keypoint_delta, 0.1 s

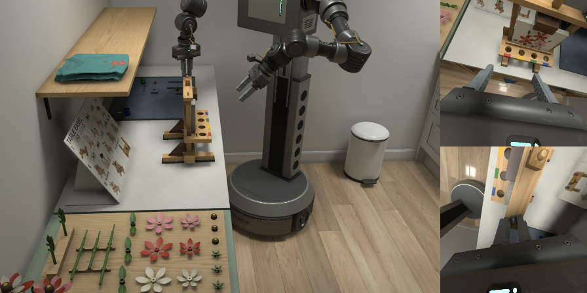R -136 644 1699, -2 100 1, -82 -1 -58, 16. L 87 664 1540, -68 74 -3, -8 -3 100, 82. Base. Camera 1734, 0 51 86, 100 -1 0

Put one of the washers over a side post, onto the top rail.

R500500500510501507489501492 L500500500 B500500500
